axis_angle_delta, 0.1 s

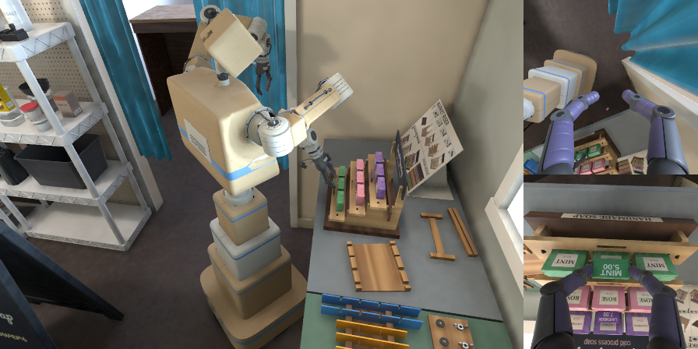R 345 -220 924, 34 -37 -87, 73 68 0, 50, tips 0 -33 146, 0 33 147. L 376 319 1136, -1 4 -100, 94 33 0, 34, tips 0 26 146, 0 -25 147. Base. Camera -417 -923 1813, 39 67 -64, 83 -56 -8

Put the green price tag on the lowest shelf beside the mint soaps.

right position: 0.0 0.0 -0.2; rotation: 0.33 -0.93 0.19 0.3; gripper: 3.5; thumb: 0.0 1.2 -0.2; index: 0.0 -1.8 -0.4
left position: 0.0 0.0 0.0; rotation: 0.50 0.86 0.08 0.1
base: 0.0 0.0 0.0
